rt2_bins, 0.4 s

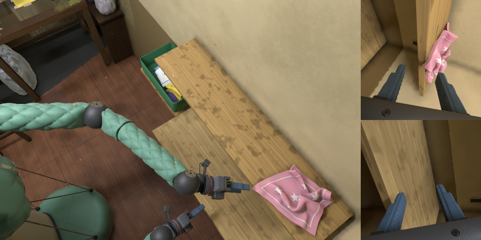R 728 -470 865, 95 4 -31, 31 1 95, 50. L 867 -514 1125, 77 -56 -31, 25 -19 95, 50. Base. Camera 595 -554 2079, 23 37 -90, 84 -55 -2

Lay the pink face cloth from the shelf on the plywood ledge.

0 128 128 128 128 128 128 139 151 111 123 128 128 128 139 128 128 128
